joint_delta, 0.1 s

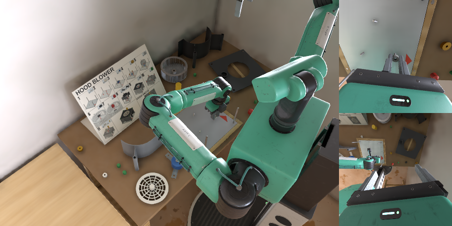R joints 170 65 -131 105 -53 115 -143, 392 -425 516, 0 0 -100, 0 -100 0, 110. L joints 91 -16 -109 96 89 -71 92, 343 -210 46, -1 0 -100, -34 -94 0, 18. Torso joints 620. Base. Camera 52 632 1277, 32 -48 -81, -83 -55 0

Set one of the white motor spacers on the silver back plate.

L498500497500497502501482 B500500500
